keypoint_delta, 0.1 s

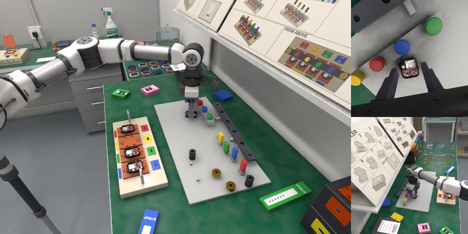R 54 473 681, 0 100 1, -9 1 -100, 47. Base. Camera 506, -1 59 80, 100 2 0

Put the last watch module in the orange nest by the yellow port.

R500506501500500500500500500 B500500500
